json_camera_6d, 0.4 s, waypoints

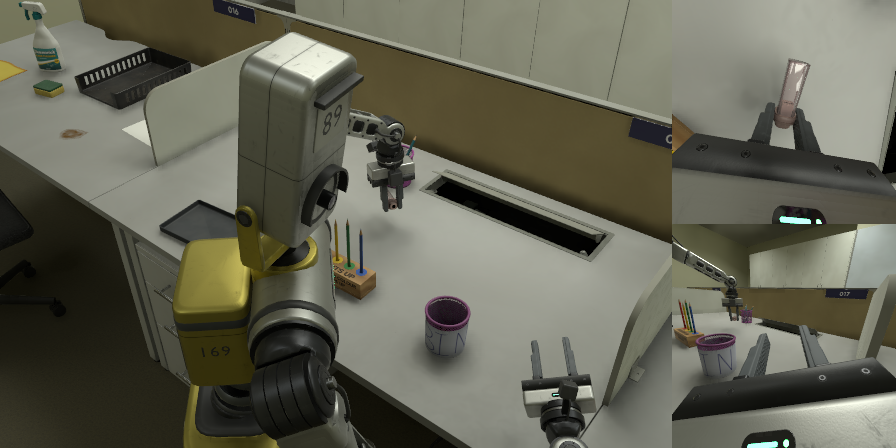R 381 218 1191, 9 -73 68, 94 -17 -30, 42. L 144 -49 1722, 8 84 53, 96 -20 17, 26. Base. Camera 1053, -4 -80 -59
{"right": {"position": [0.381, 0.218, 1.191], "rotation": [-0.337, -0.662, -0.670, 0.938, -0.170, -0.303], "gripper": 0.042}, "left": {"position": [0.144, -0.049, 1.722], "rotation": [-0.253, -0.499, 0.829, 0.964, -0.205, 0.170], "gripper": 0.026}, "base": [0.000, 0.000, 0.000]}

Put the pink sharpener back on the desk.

{"right": {"position": [0.381, 0.218, 1.191], "rotation": [-0.337, -0.662, -0.670, 0.938, -0.170, -0.303], "gripper": 0.042}, "left": {"position": [0.121, -0.056, 1.780], "rotation": [-0.567, -0.439, 0.696, 0.821, -0.365, 0.439], "gripper": 0.017}, "base": [0.000, 0.000, 0.000]}
